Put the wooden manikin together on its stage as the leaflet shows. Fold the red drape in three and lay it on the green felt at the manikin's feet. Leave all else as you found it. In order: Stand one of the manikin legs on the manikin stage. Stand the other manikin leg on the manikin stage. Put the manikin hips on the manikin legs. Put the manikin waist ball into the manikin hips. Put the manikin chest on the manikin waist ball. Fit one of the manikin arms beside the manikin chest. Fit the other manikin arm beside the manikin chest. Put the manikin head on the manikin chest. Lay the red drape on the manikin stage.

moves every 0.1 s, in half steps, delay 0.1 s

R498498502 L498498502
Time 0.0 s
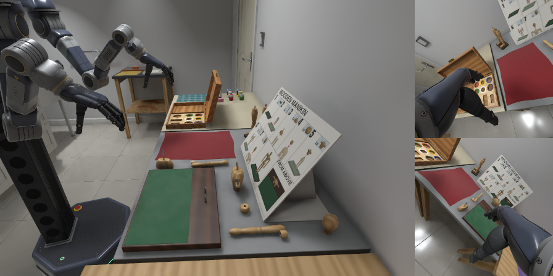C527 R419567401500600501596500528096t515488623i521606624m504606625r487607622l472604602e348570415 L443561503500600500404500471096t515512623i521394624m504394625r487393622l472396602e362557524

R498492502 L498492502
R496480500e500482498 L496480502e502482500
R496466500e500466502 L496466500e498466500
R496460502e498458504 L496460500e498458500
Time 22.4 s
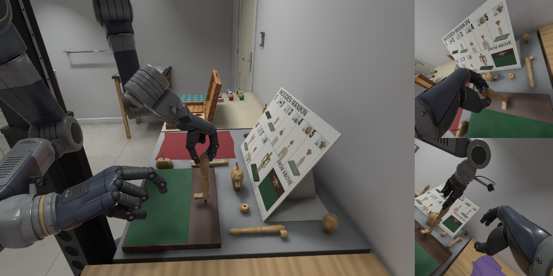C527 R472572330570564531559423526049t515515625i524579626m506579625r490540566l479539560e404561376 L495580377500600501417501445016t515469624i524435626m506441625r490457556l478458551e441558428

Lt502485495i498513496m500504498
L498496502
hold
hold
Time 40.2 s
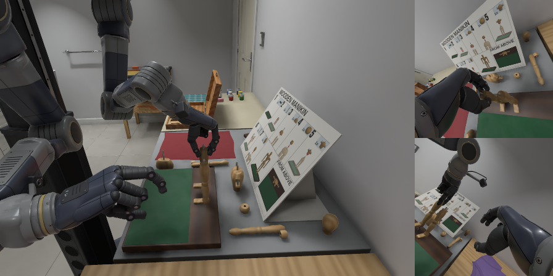C527 R472572330570564531559423526049t515515625i524579626m506579625r490540566l479539560e404561376 L496580386500600503411501454016t516471624i524441625m505438625r490457556l478459551e424560427

L496502504
L496496504
L498492502
L498490502
hold
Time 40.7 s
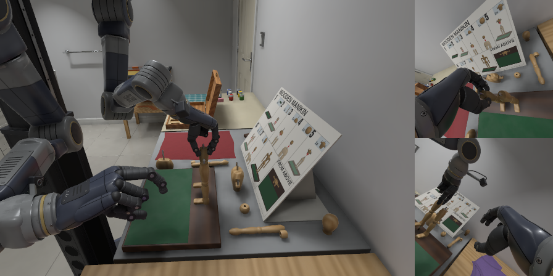C527 R472572330570564531559423526049t515515625i524579626m506579625r490540566l479539560e404561376 L496580386499600503411501454016t516471624i524441625m505438625r490457556l478459551e424559426

hold
hold
hold
hold
L500496500498498498500
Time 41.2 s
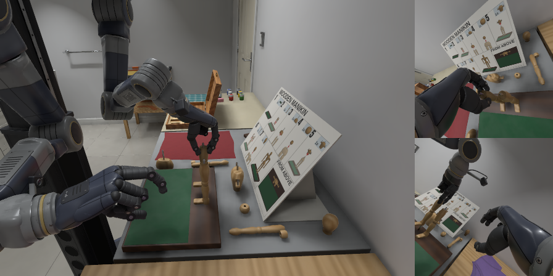C527 R472572330570564531559423526049t515515625i524579626m506579625r490540566l479539560e405561376 L496579386499600503411501454016t516471624i524441625m505438625r490457556l478459551e424559426

L500494500496496498500
hold
hold
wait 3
L498502500t501479493i498509497
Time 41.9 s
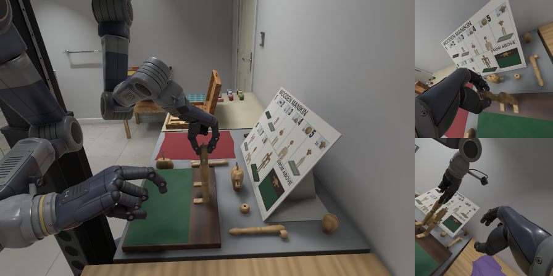C527 R472572330570564531559423526049t515515625i524579626m506579625r490540566l479539560e405561376 L496578386500600502412501452016t516471624i524441625m505438625r490457556l478459551e424559426

L498504500500502498500
L498506502
L498508502
L496510502
